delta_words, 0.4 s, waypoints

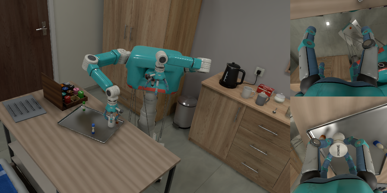R -111 1004 1334, 0 100 0, -100 0 -7, 38, tips 0 -26 123, 25 0 123, 0 25 123, -26 0 123. L 165 763 1391, 0 100 0, -99 0 10, 126, tips 0 73 123, 73 0 123, 0 -73 123, -73 0 123. Base. Camera 1071, 6 51 86, 99 -12 0

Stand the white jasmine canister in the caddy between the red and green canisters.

R up 65 tipaway 0 close 15t500514495i480500491m500479491r520500492 L right 0 B500500500
